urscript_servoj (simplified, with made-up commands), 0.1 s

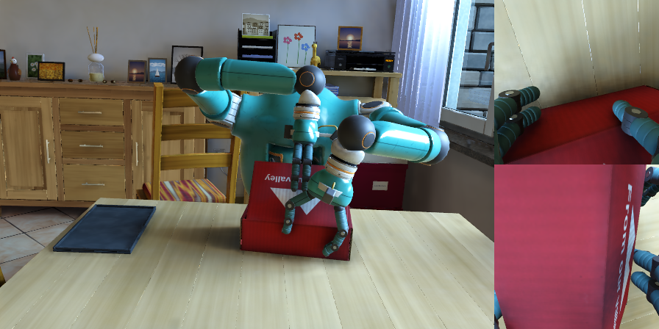R joints 141 40 -84 92 -80 87 -99, 522 32 129, 21 -2 -98, 98 2 21, 98, tips 0 -50 145, 12 65 143, -12 64 143. L joints 112 46 -58 68 -85 87 -52, 644 59 52, 2 -33 -94, -14 -93 33, 75, tips 0 46 145, 12 -45 146, -12 -45 146. Torso joints 310. Base. Camera 1553 61 422, -96 -14 -24, -15 99 3
right: servoj([2.4669, 0.6968, -1.4689, 1.6008, -1.4025, 1.5271, -1.7320])
right: rq_move(58)
right: set_thumb([0.000, -0.050, 0.145])
right: set_index([0.012, 0.065, 0.143])
right: set_middle([-0.012, 0.064, 0.143])
left: servoj([1.9513, 0.7995, -1.0140, 1.1815, -1.4892, 1.5117, -0.9050])
left: rq_move(104)
left: set_thumb([0.000, 0.046, 0.145])
left: set_index([0.012, -0.045, 0.146])
left: set_middle([-0.012, -0.045, 0.146])
set_torso([0.310])
set_base([0.000, 0.000, 0.0000])

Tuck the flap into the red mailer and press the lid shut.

right: servoj([2.4978, 0.7132, -1.4656, 1.6585, -1.4316, 1.5271, -1.6824])
right: rq_move(54)
right: set_thumb([0.000, -0.051, 0.145])
right: set_middle([-0.012, 0.065, 0.143])
left: servoj([1.9498, 0.8005, -1.0141, 1.1832, -1.4898, 1.5104, -0.9067])
set_base([0.000, 0.000, -0.0001])
